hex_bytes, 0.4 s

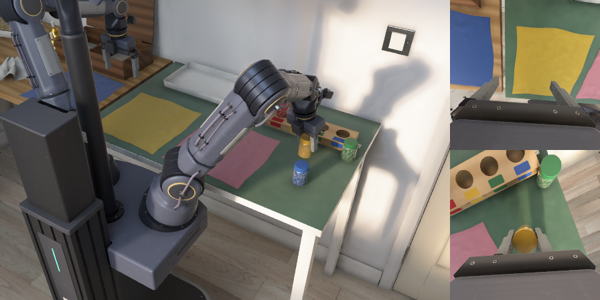R 268 824 1098, 20 96 17, 64 0 -77, 42. L -337 740 1388, 0 100 0, 87 0 -50, 110. Base. Camera 912, 1 61 79, 100 -2 0

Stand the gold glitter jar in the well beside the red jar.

8137FE7B2800800800AAD800800800800800800000800800800
